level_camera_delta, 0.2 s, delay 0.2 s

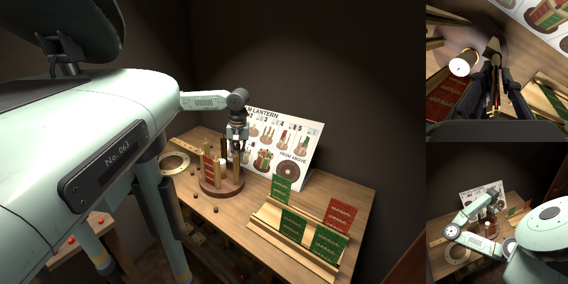R 74 480 664, 0 100 0, 98 0 -21, 16. Base. Camera 631, -3 52 85, 100 7 0

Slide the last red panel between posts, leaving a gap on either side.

R501448499500500500506 B500500500
